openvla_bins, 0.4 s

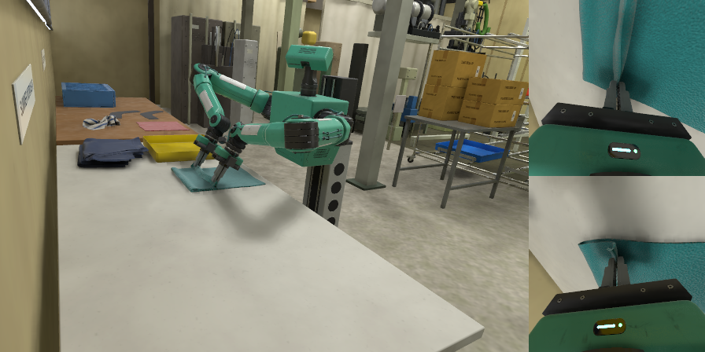R -295 -51 1554, -48 88 2, 72 38 58, 4. L -192 13 1393, -51 86 9, 73 38 57, 4. Base. Camera 513, 9 -94 -32

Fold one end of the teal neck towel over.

129 133 131 127 127 131 8 129 133 131 125 127 132 0 128 128 128
